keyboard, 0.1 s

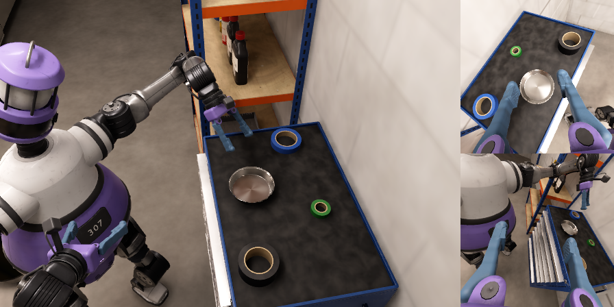R -296 723 437, 11 44 89, 99 -10 -7, 100. L 16 799 779, 51 72 -47, -64 -5 -77, 69. Camera 2003, -1 74 67, 100 1 0

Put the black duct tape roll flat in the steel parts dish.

L> d8 f8 s19 i2 e1 j1 x6
